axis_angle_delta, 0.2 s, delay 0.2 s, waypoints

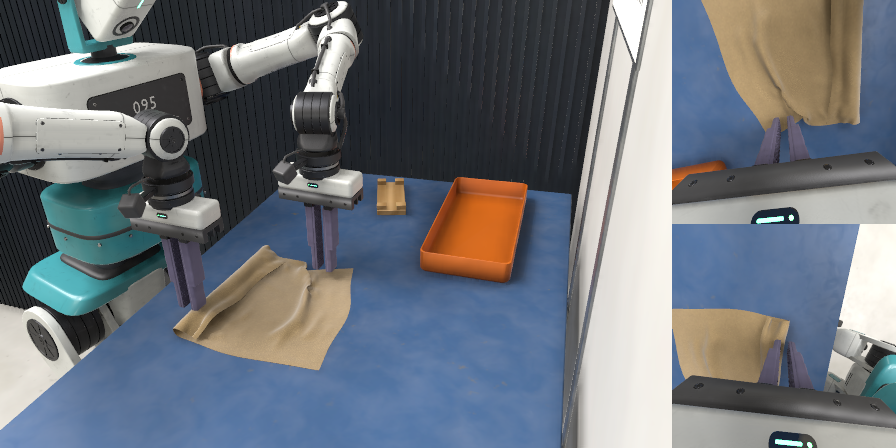R 351 -141 38, 0 -1 -100, -99 -14 0, 13. L 460 60 29, -1 1 -100, -99 -14 1, 13. Base. Camera 939 -599 515, -50 73 -45, 84 54 -5

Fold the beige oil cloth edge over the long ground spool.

right position: -0.1 0.0 -0.3; rotation: 0.16 0.88 0.45 0.3
left position: 1.3 0.2 -1.5; rotation: 0.10 -0.99 -0.07 0.6
base: 0.0 0.0 0.0
